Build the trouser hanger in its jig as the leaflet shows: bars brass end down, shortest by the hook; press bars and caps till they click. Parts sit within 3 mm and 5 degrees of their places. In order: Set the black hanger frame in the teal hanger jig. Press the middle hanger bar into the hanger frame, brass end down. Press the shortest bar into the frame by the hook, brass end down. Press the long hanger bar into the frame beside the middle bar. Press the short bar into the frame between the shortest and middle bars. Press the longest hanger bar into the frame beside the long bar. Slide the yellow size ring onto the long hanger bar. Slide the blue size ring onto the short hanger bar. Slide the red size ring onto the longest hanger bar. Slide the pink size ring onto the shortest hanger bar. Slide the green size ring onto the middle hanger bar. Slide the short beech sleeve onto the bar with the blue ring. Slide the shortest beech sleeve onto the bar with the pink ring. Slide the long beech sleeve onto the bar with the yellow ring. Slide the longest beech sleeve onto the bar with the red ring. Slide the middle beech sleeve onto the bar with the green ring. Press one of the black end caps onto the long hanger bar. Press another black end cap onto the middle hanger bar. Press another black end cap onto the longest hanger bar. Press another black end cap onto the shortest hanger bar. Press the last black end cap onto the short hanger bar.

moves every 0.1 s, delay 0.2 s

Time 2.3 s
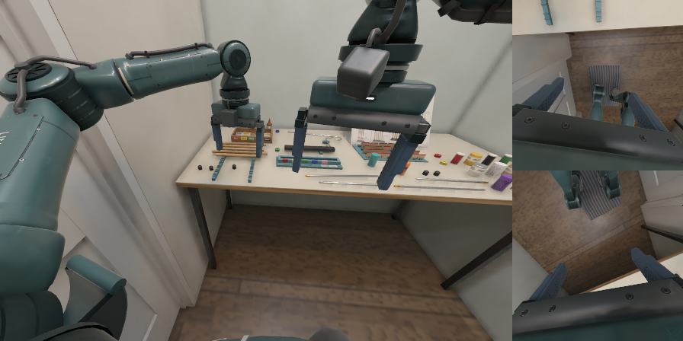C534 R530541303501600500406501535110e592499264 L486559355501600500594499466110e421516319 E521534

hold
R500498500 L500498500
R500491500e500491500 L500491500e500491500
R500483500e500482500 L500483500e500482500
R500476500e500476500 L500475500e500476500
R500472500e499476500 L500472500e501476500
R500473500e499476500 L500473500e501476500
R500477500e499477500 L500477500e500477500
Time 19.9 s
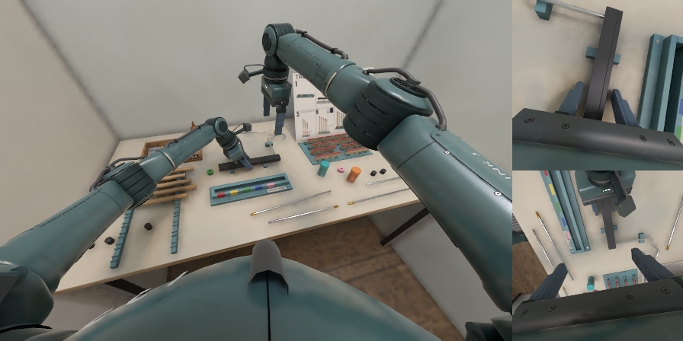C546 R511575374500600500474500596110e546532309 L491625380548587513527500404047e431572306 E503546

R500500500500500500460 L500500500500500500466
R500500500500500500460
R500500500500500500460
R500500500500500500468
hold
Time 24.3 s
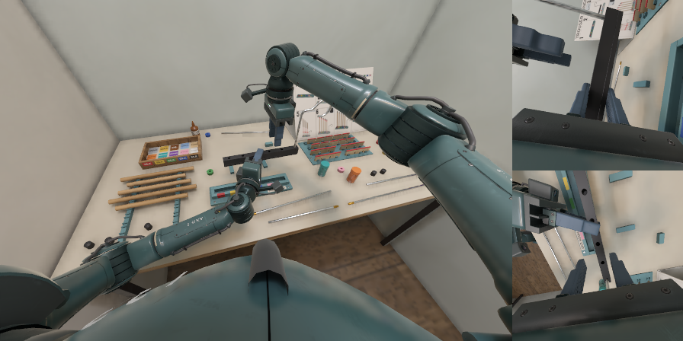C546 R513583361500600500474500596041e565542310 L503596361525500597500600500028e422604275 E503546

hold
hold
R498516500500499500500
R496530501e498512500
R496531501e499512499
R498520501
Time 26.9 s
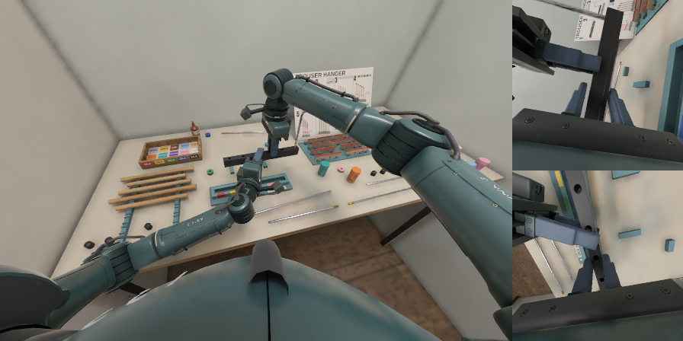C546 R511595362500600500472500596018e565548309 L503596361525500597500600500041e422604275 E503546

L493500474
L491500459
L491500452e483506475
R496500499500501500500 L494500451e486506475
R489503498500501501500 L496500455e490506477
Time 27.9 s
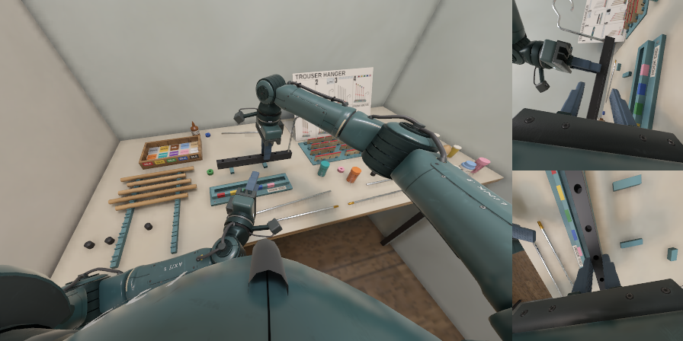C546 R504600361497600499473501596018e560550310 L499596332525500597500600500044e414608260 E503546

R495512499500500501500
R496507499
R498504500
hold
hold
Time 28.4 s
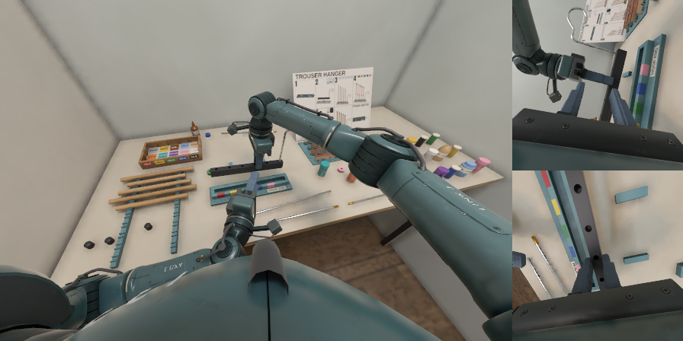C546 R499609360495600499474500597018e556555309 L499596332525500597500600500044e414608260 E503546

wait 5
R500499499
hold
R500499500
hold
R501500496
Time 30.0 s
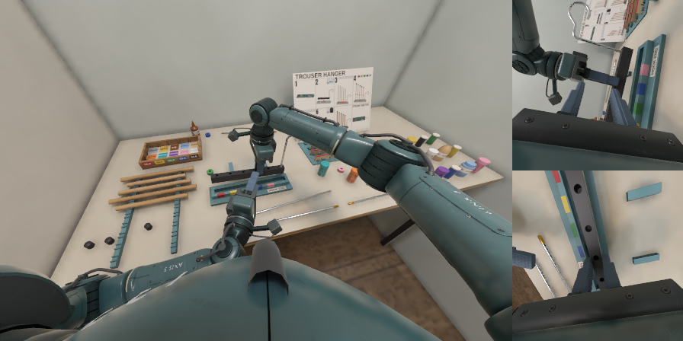C546 R500611353495600499474500597018e563558308 L499596332525500597500600500044e414608260 E503546

R501512497
R501510500
R504506501
R505503501500500499500
R503502501501500498500
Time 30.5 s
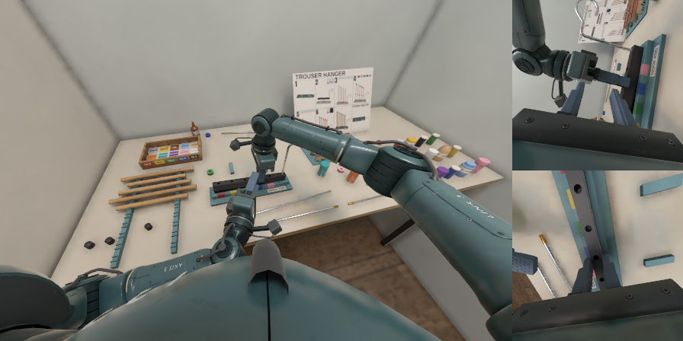C546 R502616350495600499474500597018e565561307 L499596332525500597500600500044e414608260 E503546

R502504501501500496500
R501506501501500496500
R501507501
R501509500500500498500
R501508500
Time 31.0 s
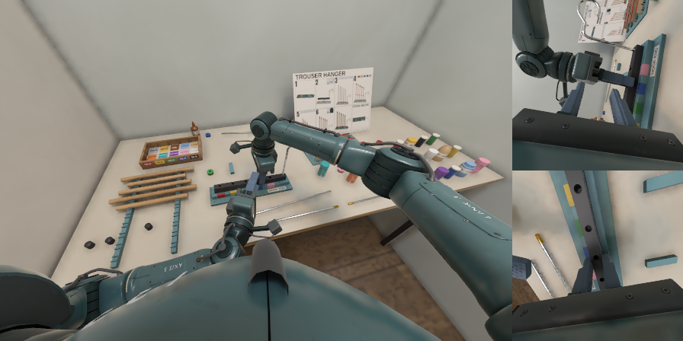C546 R502618350498600500473500596018e564561307 L499596332525500597500600500044e414608260 E503546

hold
hold
hold
R501502501500500500512 L500500500500500500482
hold
hold
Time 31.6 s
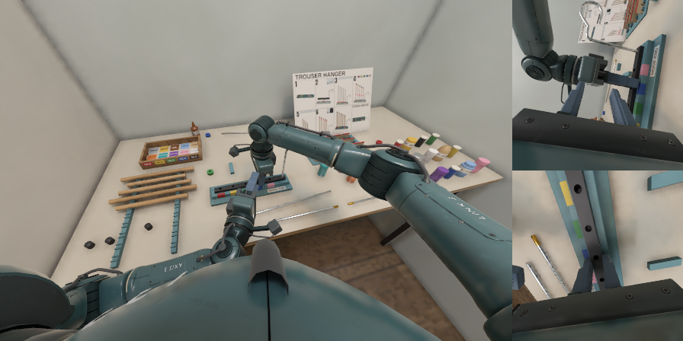C546 R502621350500600500473500596018e563562307 L499596332525500597500600500044e414608260 E503546

hold
hold
hold
L492500504497499498500
L477499510492496494500
R500489501 L465499514488494491500
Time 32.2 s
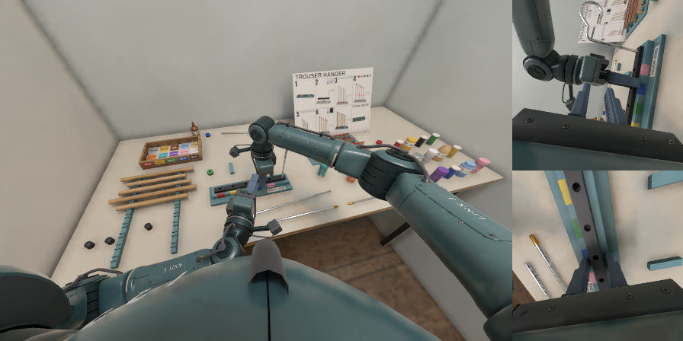C546 R502621351500600500473500596030e563562307 L499596332525500597500600500026e414608259 E503546

R500470502 L461499515486493489500
R500454509 L461499516486492489500
R501450519 L462498516486491490500e483489505
R501451528 L462498515487491490500e483488506
R501452532 L461498515487490490500
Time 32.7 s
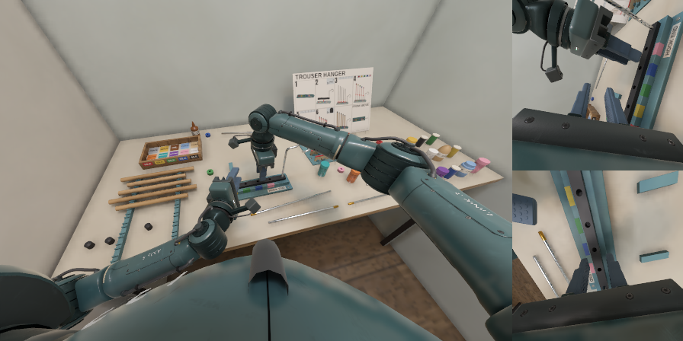C546 R502610352500600500474500596030e563557308 L483596339517517597516597481026e406604258 E503546

R501454532 L461499515487490490500
R501457531 L461498515488489490500
R501468524 L461498515488488490500
R500484512 L461498515488488490500
L462499514488488491500
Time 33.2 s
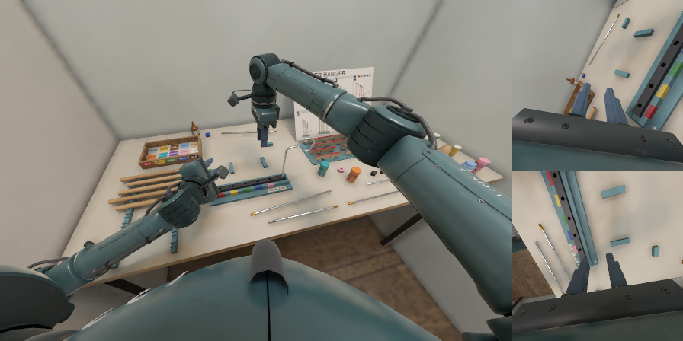C546 R503586368500600499474501596030e549541310 L463594346505537593538585464026e398598260 E503546

L461498514489487491500e490487507
L461498514489487491500
L461498514490487492500
L462499513490486492500
L462498513490485493500
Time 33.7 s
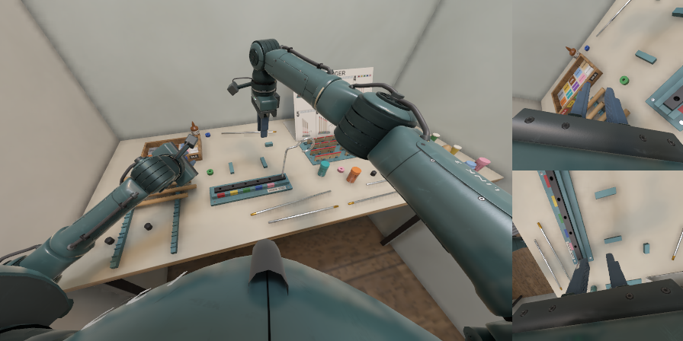C546 R503582371500600500474500596030e544537309 L442593354493555583560569459026e393592263 E503546

L462497513490485493500
L463497513491485493500
L463498513491484494500
L463498513492484495500
L471498510494488496500
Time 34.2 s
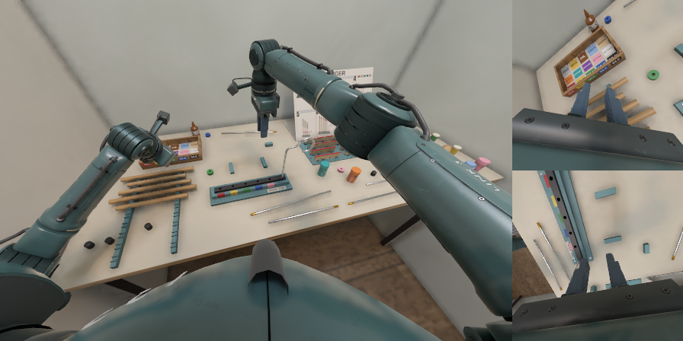C546 R503582371500600500474500596030e544537309 L422592360482570569578553467026e392588269 E503546

L485499505497494498500
hold
hold
hold
L500500500500500500500
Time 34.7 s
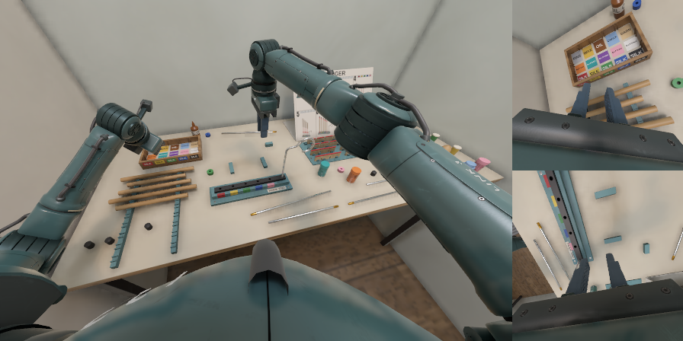C546 R503582371500600500474500596030e544537309 L411592364476577559586545477026e393586274 E503546

hold
R500501500
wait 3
B501499497
B506497488
B513494474
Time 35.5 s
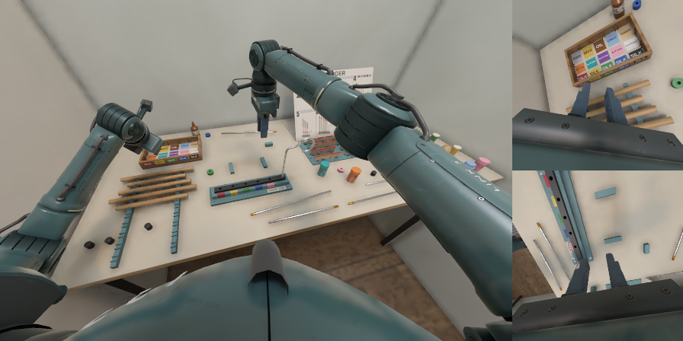C546 R503582371500600500474500596030e544537309 L411592364476577559586545477026e393586274 E503546

B520490459
R501501501 B526487446
B530484437
B534482429
B536480424
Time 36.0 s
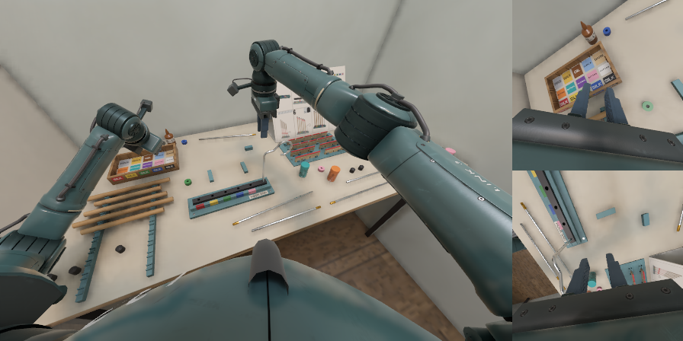C546 R503582371500600500474500596030e541537308 L411592364476577559586545477026e391586270 E503546

B537480421
B537480421
B535481425
B532482432
B528485441
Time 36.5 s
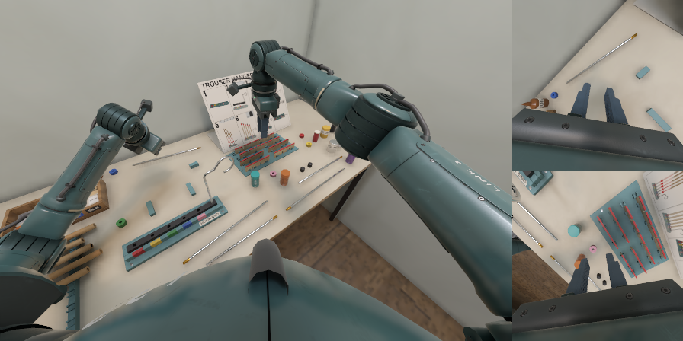C546 R503582371500600500474500596030e541537308 L411592364476577559586545477026e391586269 E503546

B523488451
B518491463
B511495477
B504498490
hold
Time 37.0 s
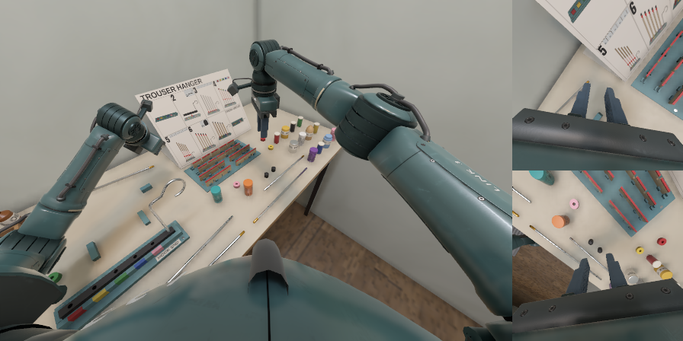C546 R503582371500600500474500596030e543537308 L411592364475577559586545477026e392586272 E503546

hold
hold
hold
hold
L499499499500499499500
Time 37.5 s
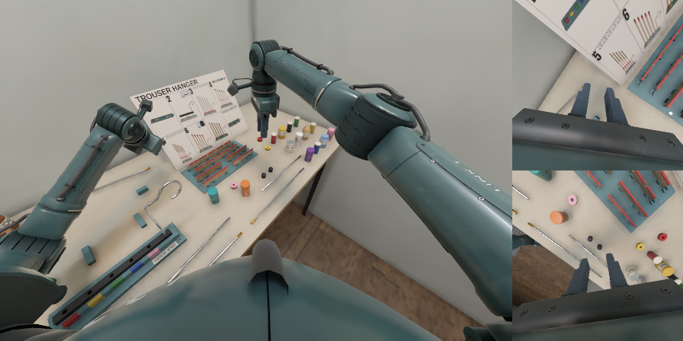C546 R503582371500600500474500596030e544537309 L411592364476577559586545477026e393586274 E503546

L493493496499493496500
L487486491498487492500
L484482489498484490500
L484483489498483490500
L483482489498483489500
